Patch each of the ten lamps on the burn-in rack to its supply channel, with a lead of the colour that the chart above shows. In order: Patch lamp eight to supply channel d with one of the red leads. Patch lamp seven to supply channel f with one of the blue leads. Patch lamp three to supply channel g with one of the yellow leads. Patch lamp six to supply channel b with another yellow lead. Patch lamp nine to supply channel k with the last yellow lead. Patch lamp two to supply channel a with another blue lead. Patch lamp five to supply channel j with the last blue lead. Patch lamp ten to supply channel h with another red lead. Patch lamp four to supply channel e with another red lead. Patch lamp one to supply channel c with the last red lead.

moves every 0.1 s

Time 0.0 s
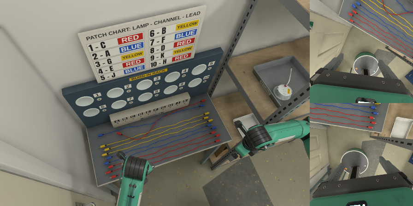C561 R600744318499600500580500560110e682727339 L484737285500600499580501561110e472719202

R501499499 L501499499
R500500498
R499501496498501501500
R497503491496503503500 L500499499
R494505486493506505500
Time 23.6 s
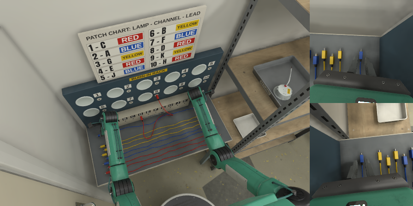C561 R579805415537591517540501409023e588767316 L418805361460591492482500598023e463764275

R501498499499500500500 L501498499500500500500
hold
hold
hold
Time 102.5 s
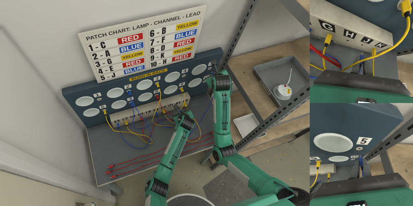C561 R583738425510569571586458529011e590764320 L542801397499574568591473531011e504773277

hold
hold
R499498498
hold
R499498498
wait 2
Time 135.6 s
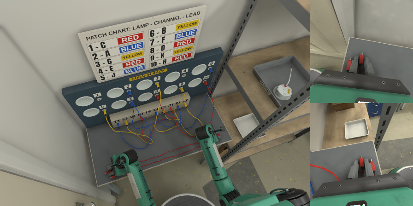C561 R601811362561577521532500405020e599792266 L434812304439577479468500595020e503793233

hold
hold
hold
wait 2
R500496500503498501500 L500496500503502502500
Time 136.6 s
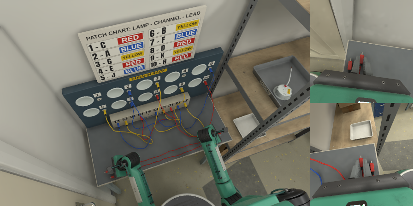C561 R601806362558576530539507408011e602793263 L435806305435575489475493597011e503794229

R490479500506485499500 L524474512503516504500e501502488
R486483501506482498500e519503493 L532479515502518503500e503501488
R484484503505481498500 L535484517502519503500
R482481507503482498500 L535487518500519502500
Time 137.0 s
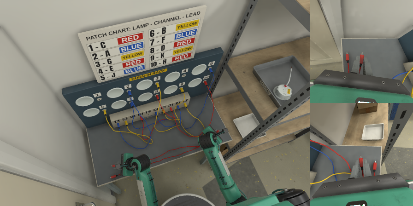C561 R595796363548571552562514423011e609795260 L448795311430571511503488599011e504795223

R481476511501483498500 L536488518499518501500
R480473513500485497500 L536487518499517500500
R480472513499485497500 L536487518498517500500e500500504
R480472513499485498500 L535488518498517500500e498500506
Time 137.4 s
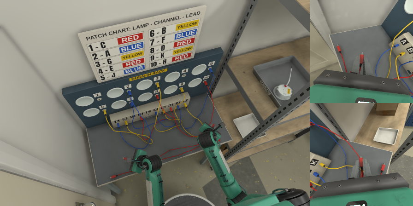C561 R586785368537569562579511440011e609794267 L464790319435571527529490595011e506795223

R480472513499485498500 L535490518498517500500e500499508
R481472513500485498500 L535494518497516500500e502499509
R481472513500485498500 L535497518496516499500
R481471513500485498500e499492528 L535498518495516499500
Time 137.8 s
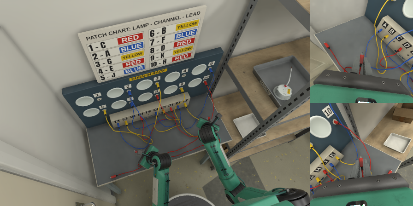C561 R577773375525569568591508459011e608792277 L479787328443572539552495586011e507794227

R481471513500484498500 L534499518495516499500
R481472514500484498500 L534500518496517499500
R480472514501484499500 L534500518497517499500
R480471514501484499500 L533502519498518499500
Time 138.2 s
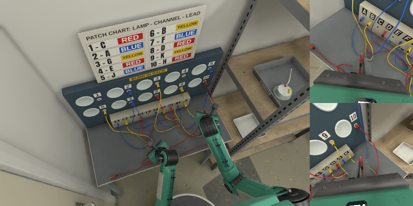C561 R570763380512568572598505479011e607788289 L492787335453576546569499572011e508793232

R481471514501484499500 L530505520499518500500e493499509
R481471514501484499500 L519508523500519500500
R481472514502483499500 L508510528500519500500
R480472515502483499500 L497510533500518499500
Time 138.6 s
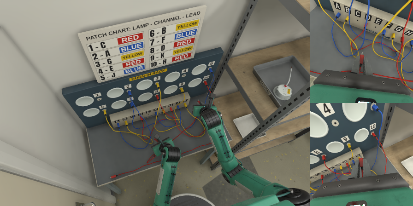C561 R560749387493567574600503507011e605782301 L503791347469577556588501548011e503793236

R480472517501484499500 L490510537500515499500
R479474523499486498500 L486510538501511500500
R479478528498487498500 L485510539501506500500
R481485531496491498500 L489510540
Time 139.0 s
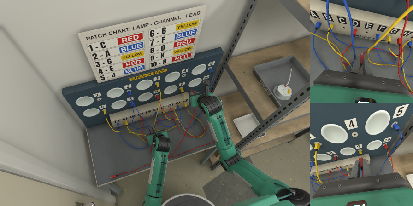C561 R551738398479568570596501529011e601773314 L498796364479577561595500532011e496790246

R485492532495496498500 L492510539
R489497528495499498500 L495509534
R492500522496500498500 L496507528
R496500513496500498500 L498504517
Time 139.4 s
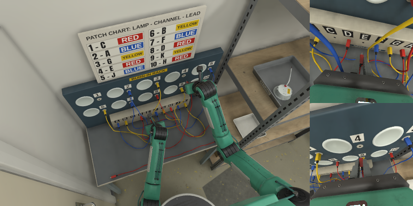C561 R546737411478574564595500532011e596763323 L495801379479577561595500532011e495785258

R498499505496500499500 L499501508
hold
R500499499
hold
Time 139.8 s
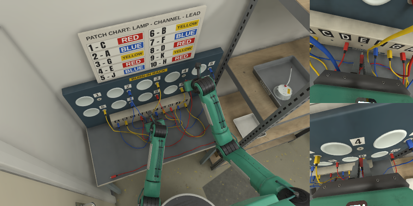C561 R545737412479576561595500532011e595761325 L495801382479577561595500532011e496784259

hold
hold
hold
L499499499
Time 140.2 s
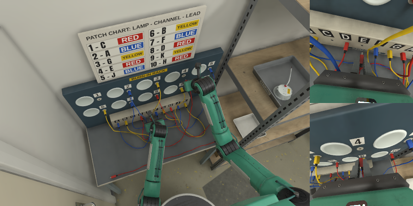C561 R545737412479576561595500532011e595761325 L495801382479577561595500532011e496784259

R499498498
L499499499
hold
hold
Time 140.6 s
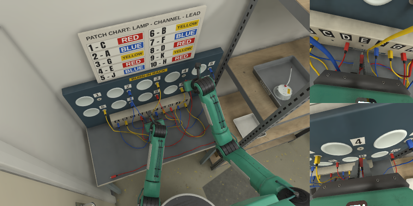C561 R545737412479576561595500532011e595761325 L495801382479577561595500532011e495784259

R500499502 L498498501
R499499506499500499500 L496498504499501500500
R498499508 L496498507
R498499509 L496498508499500500500
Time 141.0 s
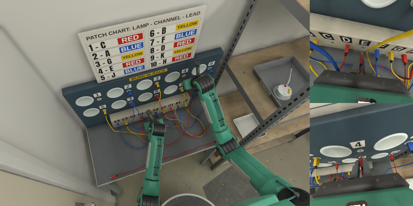C561 R544737415480577560595500532011e594759327 L493801383480577560595500532011e494783261

R498499508 L497498506
R498498506 L498498505
R498498505 L498498506
R498499505 L497499506
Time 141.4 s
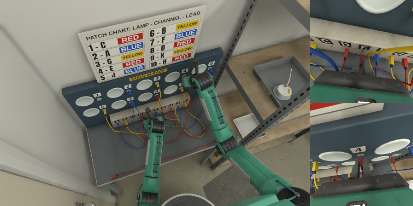C561 R543737418480577560595500532011e593757328 L492801387480578560595501532011e494781264

R497499506 L498499506
R497499507 L497499507
R497499508 L497499509
R496499510 L496500510
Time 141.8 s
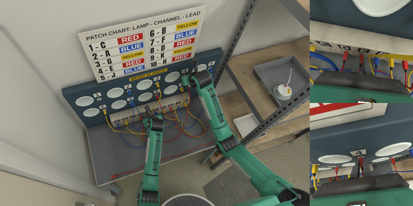C561 R543737420480578559595500532011e593755329 L492801389480578559595501532011e494780267

L497500508
hold
hold
R499499502 L499499502
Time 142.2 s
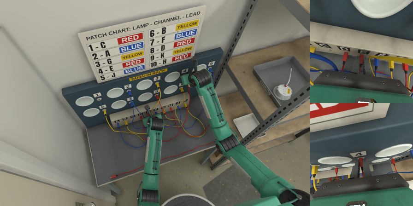C561 R543737421480578559595500532011e592754330 L491801389480578559595501532011e494779267

R500499498 L500499498
R500499497 L500499497
R500499498501500500514 L500499498501500501514
R500499499501500500509 L500499499500500500509
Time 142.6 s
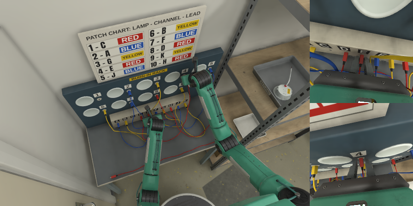C561 R543737421480577560595500532025e593756329 L491801389479577560595501532016e494780266

hold
L500499499500500500500
hold
hold
hold
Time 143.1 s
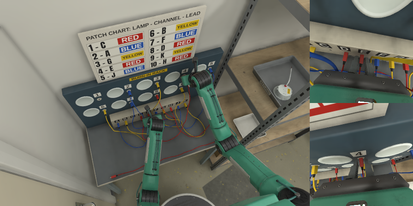C561 R543737420480577561595500532020e593756329 L491801389479578559595501532020e494780266

hold
hold
R500496496501499501500 L501495496
R502493492502499501500 L503491491e497501498
R506490482504500502500 L506486481
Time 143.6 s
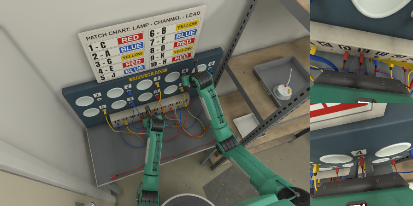C561 R543736419479576561594500533020e594757328 L492799387480578559595501532020e494781265

R509491473505500502500 L509482470
R511496467505500502500 L513482461
R512500465505500502500 L514484456
R512504464505501502500 L513486453500499500500
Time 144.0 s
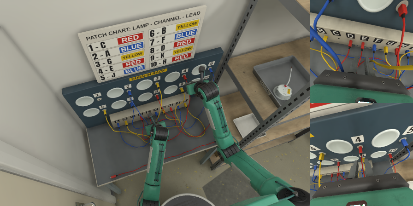C561 R547734408476571566594501533020e598766321 L496793374480578560595500532020e495786255

R513507465505503502500 L511487452500496500500
R515512469504507502500 L504490448500492500500
R517517473502511502500 L497492446500488500500e507511467
R518523475501514502500 L489496450499484501500
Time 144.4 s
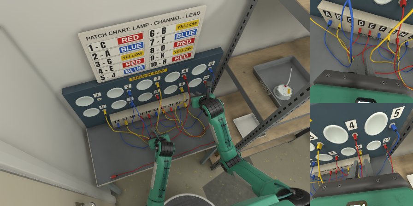C561 R554739393481565573597502524020e602777309 L499788350474577558591500542020e499792240

R519528476500516501500 L484499456499481501500
R520532477499517501500e509519469 L480502466500480500500
R521533477498518501500e509517468 L477505473500481500500
R520534477498518502500e506516466 L475506477501481500500
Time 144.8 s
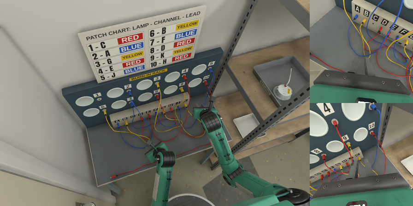C561 R563753383498566575600504499020e606785295 L491788334459577548576500565020e503794230

R520533476498517502500 L475506479502481501500
R520533476499517502500 L474506479502482501500
R520533477499517502500 L475505480503483501500
R520534477499517502500 L475506480504484501500
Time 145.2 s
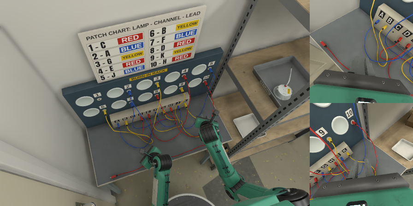C561 R572768373515568572596508473020e608791279 L480791326446575538556498583020e505795224

R521533477500517502500 L475506480504484501500e500501487
R521533477500517502500e508506467 L474506480505484501500e499501488
R520533478500516503500 L474506480505484501500e501501489
R521533478500516503500 L475506480504485501500e502501491
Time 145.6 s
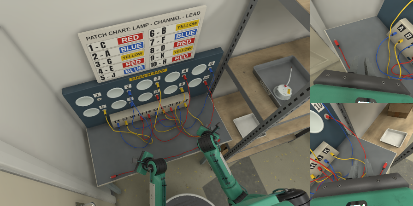C561 R581783364530568567586511450020e612795264 L469794317437572529534492594020e505795218

R521532478500517503500 L475505480503484500500e502500493
R519528481499517503500 L475507480503484500500
R518524485498517503500 L475508481502484499500
R517520489497518502500 L476509482500483499500
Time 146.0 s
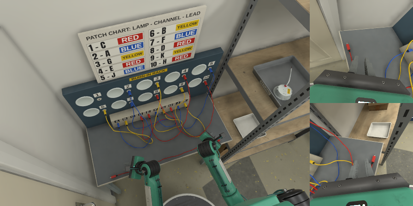C561 R589795356543571556570514430020e611795253 L458797309432572516511488599020e507795216

R515515493496518501500 L477510483499482498500
R513511495495518501500 L479511484498482497500
R512510496495518500500 L481510485497483497500
R510508497495517500500e485498515 L484509487496485497500
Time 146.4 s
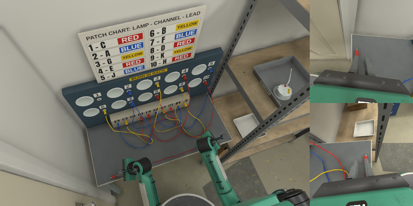C561 R595802353555575538548509413020e602794254 L448802302433574496484491598020e509795221

R509506497494514499500e494499519 L487506489495486497500
R506503498494510499500e496499518 L492503493495489497500
R503501499495507499500 L497501497496493497500e504497518
R501500499497504500500 L500500499497497498500
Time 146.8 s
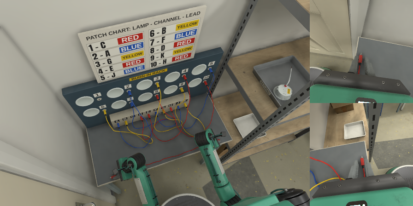C561 R598804353561576522533501405020e600793260 L444804299439576480468499595020e509794228

hold
R500499499
hold
hold
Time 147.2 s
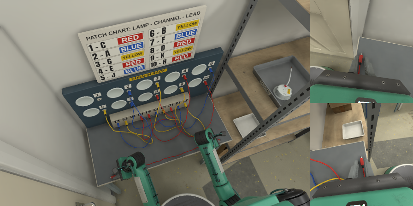C561 R598804353561577520531500405020e599793261 L444804299439577479468500595020e510794229

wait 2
R501500500 L501499499
hold
R500499500
hold
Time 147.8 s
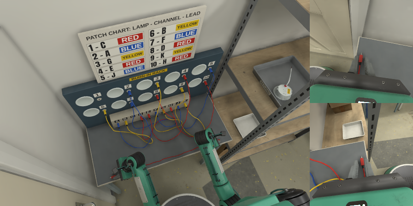C561 R598804353561577520531500405020e599793261 L444804299439577479468500595020e510794229

hold
R503502500 L499502499
R505504500500499500500 L497504498
R505507500 L496507498
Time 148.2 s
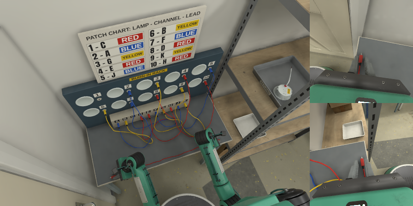C561 R598805353561577521532500405020e600793261 L444805299439577479468500595020e510794229

R504509500 L497509498
R503511500 L498511498
R501512500 L500511499
R500509499 L501509500
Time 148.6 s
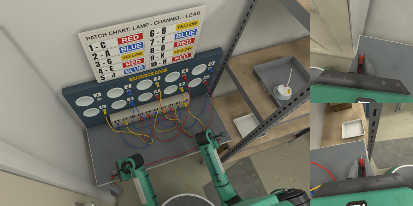C561 R599810354561577521532500405020e601793259 L442810298439577479467500595020e510794227

R500505499 L501505500
R501502499
hold
hold
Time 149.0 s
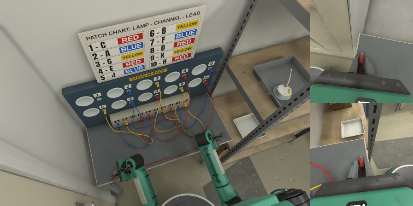C561 R600811353561577521532500405020e601793259 L443812298439577479468500595020e510794227

R500499499500500500480 L500500499500500500480
hold
hold
hold
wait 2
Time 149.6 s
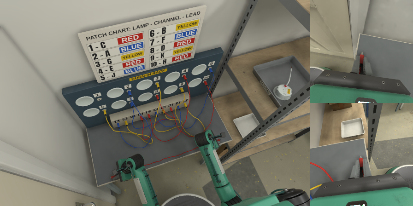C561 R600811353561577521532500405011e601793259 L443812298439577479468500595011e510794227

R500496500502498500500 L500496500503502501500
R499491500504496501500 L500491500505504503500
R499482498506494502500 L501482499506506504500
R496475498506493502500 L501475499505507505500
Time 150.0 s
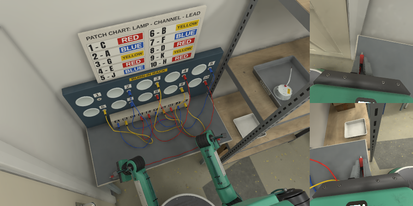C561 R599807354558576528537506407011e603794256 L443808299436575487473494596011e510794223

R485474496506490502500e506501495 L501474501504510506500
R473476495507487502500e504501493 L502478504502511507500
R464480493507485503500e502500489 L502484506499512507500
R460485492507484505500e501500487 L502488507497511507500
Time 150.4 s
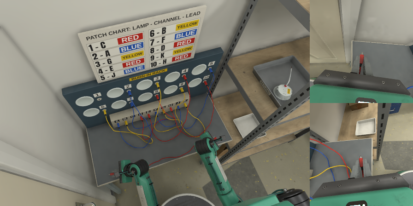C561 R588797352549575546553516417011e604794253 L443799300428569500490489599011e508795218

R459489492506483505500e502500488 L501489508495510507500
R459491492506483505500e503500490 L501486511493509507500
R457491492506483505500e501500492 L501480514491509507500
R455489492505483505500e499500495 L501475516490510507500
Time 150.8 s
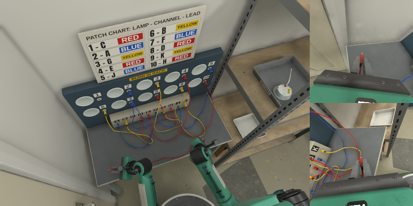C561 R570793348530572562571527435011e605794248 L444793305421562504505499600011e502795219

R452488491503484505500e494499500 L499469517490511507500
R450488490501484504500e491498506 L499465519489511508500e488497523
R449490490500485503500e495500520 L499465519488511507500e497496527
R449491491499486503500e493499523 L499466520488512506500e494496526
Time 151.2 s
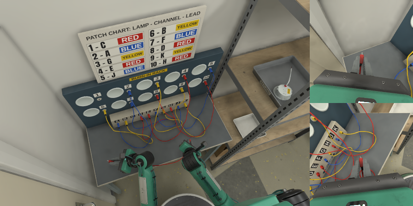C561 R548788344510572569582533454011e603794251 L443779313416554508520518596011e497794229

R449494492498486502500e491498526 L499469521488513504500e492495525
R448497491498485502500e491497527 L499473521489513502500e501494526
R449499491498485502500e489496524 L498477522490514500500e501494526
R449499491498485502500e490495528 L497479525491515499500
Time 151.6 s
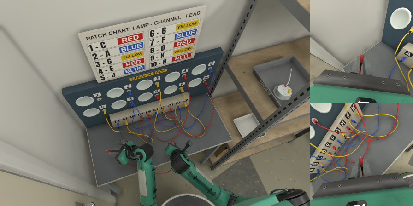C561 R525787341493574567589534471011e598793262 L442767323417553516538534586011e496792240

R448499491499485501500e491493537 L496481526493516497500
R448500491499485501500e490491539 L496483526495516495500
R451501492499485501500e490489539 L497483525497516493500
R453501493499485502500e491487540 L498480523499517493500
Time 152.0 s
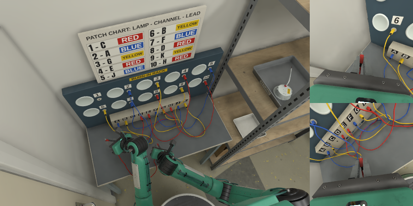C561 R502787337478574564593535491011e593789277 L440760335426561529560538571011e490788250

R459501498499485502500e493487537 L499477521502517493500
R465502505500485503500e495489528 L499476520504516493500
R473502515501484504500e500491523 L499476520506516492500
R480502524501484504500e505492523 L498475520507516492500
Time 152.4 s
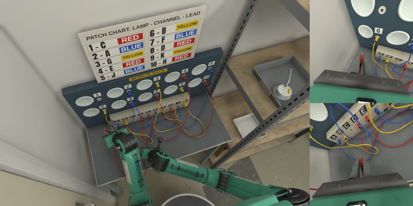C561 R486788339462573557592538513011e591784290 L439750344444567549579527555011e485783259

R486503532501486504500e507491525 L498475522506515492500
R489505538501489504500e506490526 L497475526505514491500
R489508541501493503500e501488523 L495478531504513491500
R489512541501497502500e494487520 L493482534503511491500e482476527
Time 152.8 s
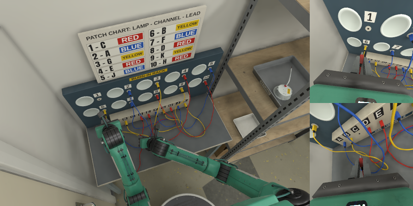C561 R480791355450570551587541528011e593780300 L437741356465569564592512538011e481776270

R488513539 L491489532500506491500e482476524
R487514536 L491495529498503492500
R486512530 L493498525497501494500
R487509523 L495499519497500496500
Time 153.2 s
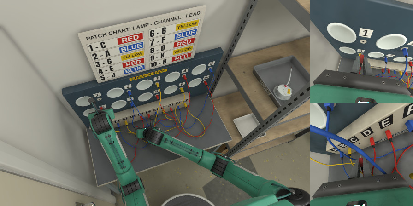C561 R473798370449570550586542529011e586774306 L433738370478573564595501532011e475766279

R491505514 L498499511497500498500
R496502506 L500499504497500499500
hold
hold
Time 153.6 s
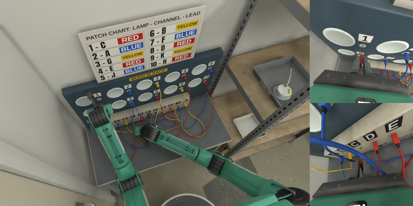C561 R470800373449570550586542529011e583772307 L432738373479576561595500532011e474763282

hold
hold
R501499500
R501499500
hold
L502498499
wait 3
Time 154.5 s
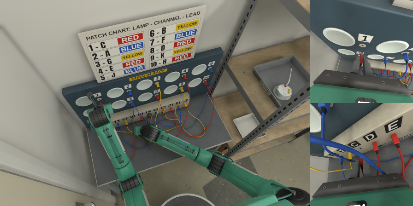C561 R470800374449570551586542529011e583771307 L432738373479576561595500532011e474763282

R501499503500499500500 L500498502499500500500
R501499507 L499498505
R501500510 L498499507
R500500510 L497499508
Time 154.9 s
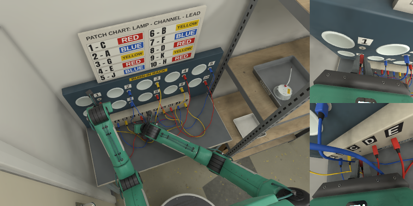C561 R470800377449570550586542529011e582770309 L431738376479577560595500532011e473761284

R499498509 L498498507
R499498507 L499498506
R499498506 L499499506
R499499506 L499499506
